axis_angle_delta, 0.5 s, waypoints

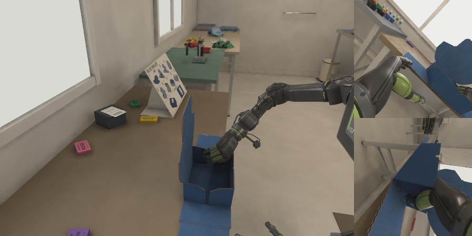R 559 -56 829, 77 -3 -63, 0 100 -5, 0, tips 13 35 124, 21 48 125, 3 46 125, -13 47 122, -28 49 109. L 407 244 812, 63 -77 -9, -77 -63 -8, 96, tips 15 12 123, 21 -106 124, 4 -106 125, -13 -107 121, -28 -101 104. Base. Camera 530 797 1435, 16 -88 -44, -98 -18 0

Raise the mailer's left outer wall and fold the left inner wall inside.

right position: 0.0 0.0 -0.6; rotation: -0.30 -0.95 0.05 0.5; thumb: 0.4 2.9 -1.2; index: -0.2 -1.8 -0.9; middle: 0.2 -0.8 -0.5; ring: 0.0 0.0 0.0; little: 0.0 0.0 0.0
left position: 3.1 0.2 -3.3; rotation: -0.98 -0.18 -0.05 0.5; thumb: 0.1 0.1 0.0; index: 0.1 -0.1 0.0; middle: 0.0 0.0 0.0; ring: 0.0 0.0 0.0; little: 0.0 -0.2 -0.1
base: 0.0 0.0 0.0
